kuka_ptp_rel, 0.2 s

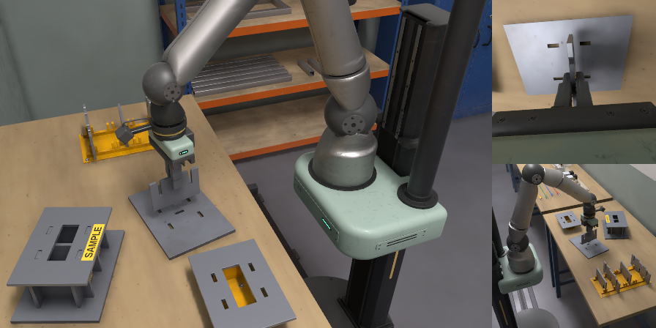R joints 24 14 29 119 -9 49 -2, 454 12 87, 0 -1 -100, 21 -98 1, 6. Torso joints 489. Base. Camera 596 795 696, -29 -76 -59, -93 36 0

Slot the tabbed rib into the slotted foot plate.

PTP_REL {A1 -0.71, A2 0.31, A3 -0.06, A4 0.34, A5 0.00, A6 -0.49, A7 1.99}
GRIP(0.0)
